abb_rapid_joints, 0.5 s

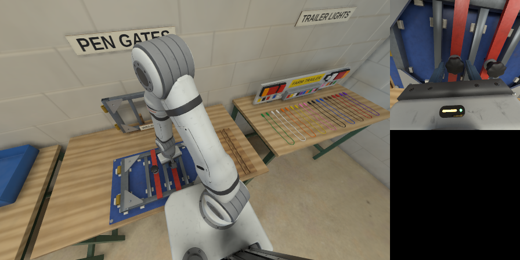R joints -28 28 142 0 9 -165, 347 150 72, 0 0 -100, -21 98 0, 51. Torso joints 599. Base. Camera -4 127 776, 60 -20 -78, -31 -95 0
MoveAbsJ [-27.6,28.5,141.9,0.0,9.5,-164.7], vmax, fine, tool0;
g_MoveTo 51.4;
Set_torso [598.5];
Set_base [0.0,0.0,0.0];

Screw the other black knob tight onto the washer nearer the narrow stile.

MoveAbsJ [-27.5,28.7,141.7,0.7,9.7,-163.0], vmax, fine, tool0;
g_MoveTo 30.8;
Set_base [-0.1,0.0,0.0];
